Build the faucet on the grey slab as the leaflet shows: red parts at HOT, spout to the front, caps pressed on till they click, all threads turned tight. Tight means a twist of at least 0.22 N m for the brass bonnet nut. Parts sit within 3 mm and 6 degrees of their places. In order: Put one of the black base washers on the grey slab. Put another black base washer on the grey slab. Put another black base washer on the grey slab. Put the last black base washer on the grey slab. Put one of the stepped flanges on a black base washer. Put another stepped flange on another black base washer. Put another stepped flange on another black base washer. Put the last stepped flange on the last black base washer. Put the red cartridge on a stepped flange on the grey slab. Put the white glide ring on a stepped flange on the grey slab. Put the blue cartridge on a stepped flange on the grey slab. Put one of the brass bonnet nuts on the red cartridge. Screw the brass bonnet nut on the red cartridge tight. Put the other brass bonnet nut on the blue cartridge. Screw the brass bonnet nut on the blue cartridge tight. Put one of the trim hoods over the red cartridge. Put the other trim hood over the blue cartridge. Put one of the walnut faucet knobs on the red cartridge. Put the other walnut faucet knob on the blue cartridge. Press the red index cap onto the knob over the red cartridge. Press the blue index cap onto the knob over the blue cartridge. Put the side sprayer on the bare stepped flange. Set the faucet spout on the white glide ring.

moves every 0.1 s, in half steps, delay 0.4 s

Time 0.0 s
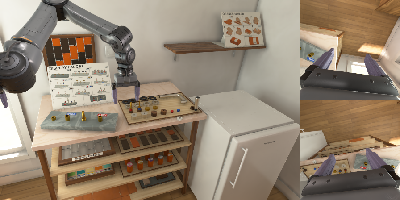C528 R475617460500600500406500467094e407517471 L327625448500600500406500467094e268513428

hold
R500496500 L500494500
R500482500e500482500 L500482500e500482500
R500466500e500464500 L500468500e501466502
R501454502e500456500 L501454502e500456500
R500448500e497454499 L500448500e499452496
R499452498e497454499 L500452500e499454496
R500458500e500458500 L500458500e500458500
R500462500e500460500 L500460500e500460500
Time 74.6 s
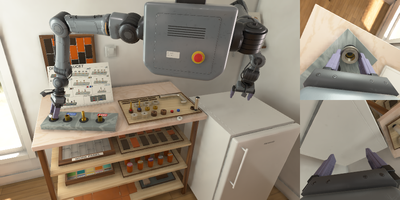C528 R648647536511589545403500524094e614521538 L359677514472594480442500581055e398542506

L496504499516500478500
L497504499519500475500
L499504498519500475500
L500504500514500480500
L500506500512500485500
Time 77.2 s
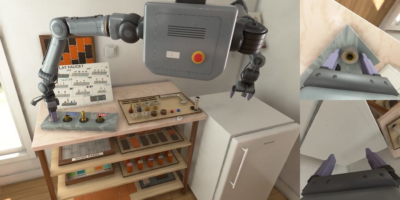C528 R648647536511589545403500524094e614521538 L358682514500600500442500581065e398545506

L550456523500496500500
L578466537500496500500
L593482542499496498500
L595494544499494498500
L598500545500494500500
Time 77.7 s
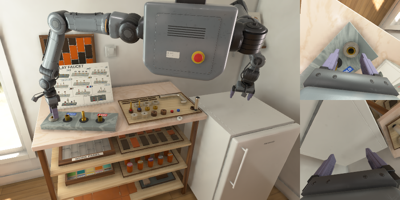C528 R648647536511589545403500524094e614521538 L361675515499600500441500581065e397539504

L598500545500494500500
L596500546
L596502546500496500500
L598502545500494500500
L598500545499494498500
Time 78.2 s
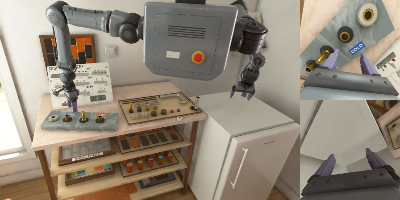C528 R648647536511588545403500524094e614521538 L388671527500600500437500578065e397530503

L597500543499494498500
L598500545500494500500
L598500545500496500500
L596500546500496500500
L596500546500494500500
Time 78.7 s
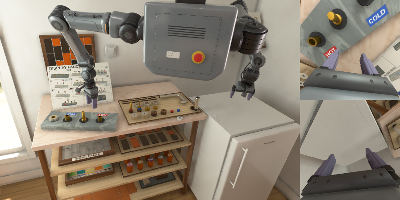C528 R648647536511588545403500524094e613521538 L415671540500600500433500574065e397535506

L598502545500494500500
L598502545500496500500
L598500545500496500500
L596500546500494500500e545558557
L596500546500494500500e552554560
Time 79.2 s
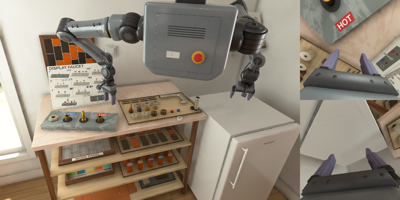C528 R648647536511588545403500524094e613521538 L442671552500600500429500571065e400549514

L596502546500496500500
L592510540500496500500
L579522534500496500500
L560534526500496500500
L530540515
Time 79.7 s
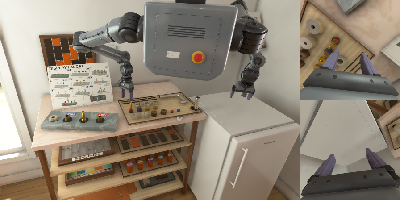C528 R648647536511588545403500524094e613521538 L469671565500600500426500567065e412567528

L510534505
L500518500
hold
L500500500
hold
